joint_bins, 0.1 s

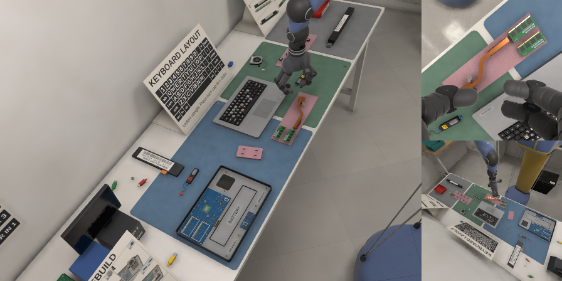R joints 100 17 -119 101 -62 4 112, 723 1 161, 0 1 -100, 48 88 1, 30, tips 0 -28 159, 15 24 160, -15 24 160. Torso joints 820. Base. Camera 70 933 1239, 52 -38 -77, -71 -69 -14

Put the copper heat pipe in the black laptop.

125 128 127 127 130 126 129 40 128 128 128 128 128 128 128 128 128 128 128 128 128
